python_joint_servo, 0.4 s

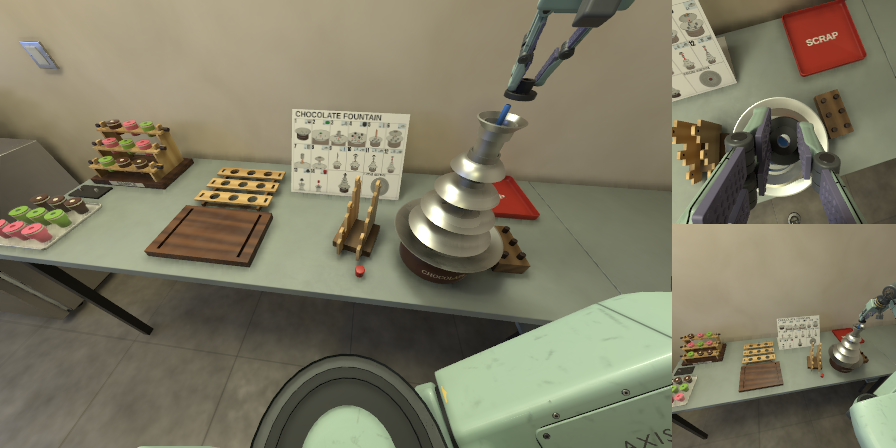R joints 74 116 -45 80 -85 111 -147, 682 -241 470, 48 -16 -86, -30 -95 0, 21. Torso joints 617. Base. Camera 237 10 549, 70 9 -71, 12 -99 0
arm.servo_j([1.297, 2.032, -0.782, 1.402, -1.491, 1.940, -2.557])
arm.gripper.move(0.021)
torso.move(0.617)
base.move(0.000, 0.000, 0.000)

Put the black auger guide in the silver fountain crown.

arm.servo_j([1.297, 2.029, -0.777, 1.411, -1.482, 1.943, -2.542])
arm.gripper.move(0.012)
